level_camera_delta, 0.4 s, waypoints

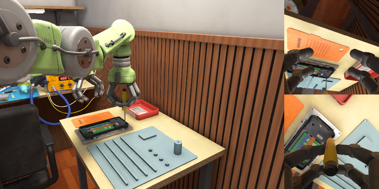R -70 294 703, 0 100 0, 97 0 -24, 11, tips 19 -14 130, 18 13 131, -18 6 130, -18 -6 130. L -224 323 863, 34 90 -26, 60 0 80, 60, tips 18 38 138, 18 -38 139, -18 -39 139, -18 38 139. Base. Camera 1218, 0 34 94, 100 0 0

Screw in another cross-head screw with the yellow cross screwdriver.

R500500499500500500489t500508496i501486492m500489492r500511493 L500500500500500500501t500500500i500500500m500500500r500500500 B500500500
